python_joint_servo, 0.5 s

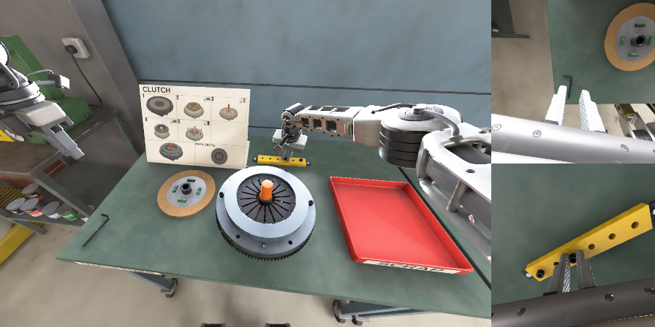R joints 84 14 -112 46 -86 64 -121, 616 -165 31, 16 -7 -98, 41 91 0, 12. L joints 76 72 -59 95 -93 108 1, 419 420 232, 0 0 -100, -34 -94 1, 22. Torso joints 465. Base. Head 0 45. Camera 121 0 491, 71 0 -71, 0 -100 0
right.servo_j([1.474, 0.238, -1.958, 0.807, -1.509, 1.118, -2.110])
right.gripper.move(0.012)
left.servo_j([1.323, 1.258, -1.025, 1.654, -1.617, 1.888, 0.022])
left.gripper.move(0.022)
torso.move(0.465)
base.move(0.000, 0.000, 0.000)
head.move(0.001, 0.786)

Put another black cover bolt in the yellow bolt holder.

right.servo_j([1.474, 0.241, -1.955, 0.808, -1.507, 1.115, -2.113])
right.gripper.move(0.027)
